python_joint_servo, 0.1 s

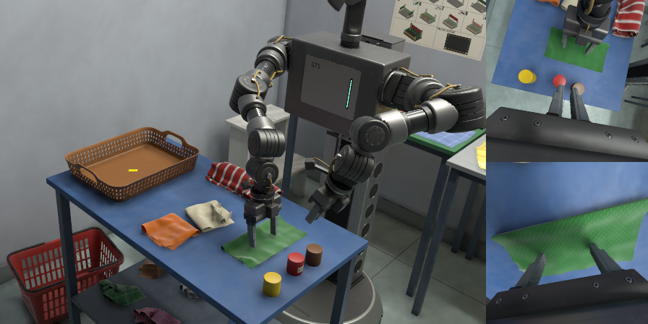R joints 86 -20 -107 44 -69 12 67, 557 121 24, 0 14 -99, -100 0 0, 82. L joints 114 43 -123 91 -52 33 56, 571 285 182, 0 -42 -91, -100 -3 1, 14. Torso joints 703. Base. Camera 1591 918 947, -67 -58 -47, -68 73 7
right.servo_j([1.503, -0.350, -1.864, 0.769, -1.205, 0.203, 1.172])
right.gripper.move(0.082)
left.servo_j([1.995, 0.758, -2.150, 1.592, -0.915, 0.582, 0.983])
left.gripper.move(0.014)
torso.move(0.703)
base.move(0.000, 0.000, 0.000)

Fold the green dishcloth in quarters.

right.servo_j([1.498, -0.355, -1.869, 0.758, -1.202, 0.205, 1.168])
